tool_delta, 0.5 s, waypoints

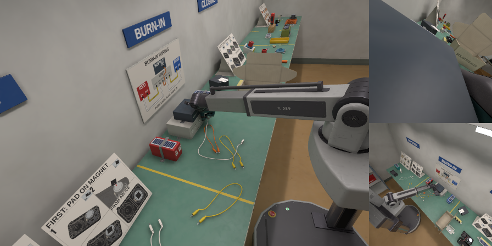R 28 752 1067, -8 100 4, 64 2 77, 0, tips 15 36 103, 19 59 104, 7 33 71, -8 29 64, -17 31 56. Base. Camera 785, -9 58 81, 99 15 0

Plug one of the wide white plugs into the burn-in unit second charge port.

R505499500500509500501t506523484i505478483m500500499r499501499l501500501 B500500500
